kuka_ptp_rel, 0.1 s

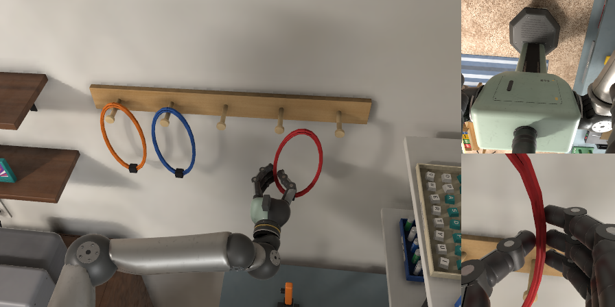R joints 101 -1 100 85 40 -76 121, 735 -593 1380, 100 -5 2, 5 98 -17, 7, tips 0 -11 145, 23 13 147, 0 13 146, -23 11 146. L joints 169 5 -124 66 31 115 -6, 336 -15 1680, 0 0 -100, 0 -100 0, 126, tips 0 76 145, 23 -74 147, 0 -74 147, -23 -74 147. Torso joints 897. Camera 10 -624 2263, 66 13 -74, 14 -99 -5

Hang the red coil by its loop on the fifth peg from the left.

R: PTP_REL {A1 -0.18, A2 3.11, A3 -0.18, A4 -3.57, A5 -0.18, A6 0.53, A7 0.41}
R: GRIP(0.0)
L: PTP_REL {A1 0.09, A2 0.14, A3 -0.01, A4 0.17, A5 0.04, A6 -0.03, A7 0.03}
